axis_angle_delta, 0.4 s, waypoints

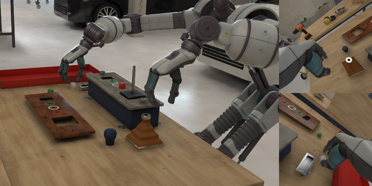R 831 -171 44, 1 0 -100, 98 19 1, 31, tips 22 32 153, 31 83 155, 6 82 154. L 655 596 198, 1 0 -100, -98 -19 -1, 43, tips 22 -27 153, 30 -90 154, 6 -90 155. Base. Camera 1107 1713 606, -30 -90 -31, -95 30 6

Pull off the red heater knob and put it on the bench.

right position: -2.4 5.2 7.9; rotation: 0.70 0.55 0.45 0.2; gripper: 4.2; thumb: -0.1 -0.5 0.0; index: -0.1 0.6 -0.1; middle: 0.0 0.6 0.0
left position: 0.0 0.0 0.0; rotation: -0.05 0.38 0.92 0.4; gripper: 4.2; thumb: 0.0 0.0 0.0; index: 0.0 0.0 0.0; middle: -0.1 0.0 0.0
base: 0.0 0.0 0.0
